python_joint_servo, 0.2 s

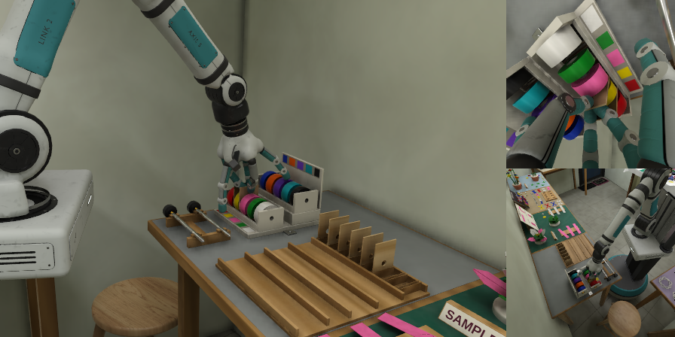R joints -31 17 120 4 25 -83, 510 283 79, 27 20 -94, -36 93 9, 2, tips 0 -7 146, 89 -29 145, 6 8 147, -6 8 148, -89 -29 145. Torso joints 593. Base. Camera 300 -808 448, 19 94 -28, 98 -18 4
arm.servo_j([-0.546, 0.290, 2.086, 0.072, 0.428, -1.440])
arm.gripper.move(0.002)
arm.move_thumb(0.000, -0.007, 0.146)
arm.move_index(0.089, -0.029, 0.145)
arm.move_middle(0.006, 0.008, 0.147)
arm.move_ring(-0.006, 0.008, 0.148)
arm.move_little(-0.089, -0.029, 0.145)
torso.move(0.593)
base.move(0.000, 0.000, 0.000)

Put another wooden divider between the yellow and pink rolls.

arm.servo_j([-0.546, 0.291, 2.086, 0.070, 0.428, -1.439])
arm.gripper.move(0.004)
arm.move_thumb(0.000, -0.008, 0.146)
arm.move_middle(0.008, 0.009, 0.147)
arm.move_ring(-0.006, 0.009, 0.148)
